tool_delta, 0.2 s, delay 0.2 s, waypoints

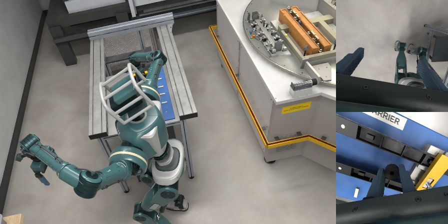R -415 1490 1731, 1 100 -1, -70 2 72, 29. L -678 1113 735, 0 100 0, 12 0 99, 110. Base. Camera 1560, -10 73 68, 99 14 0

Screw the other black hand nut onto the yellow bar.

R465549469500499414490 L500500500 B500500500
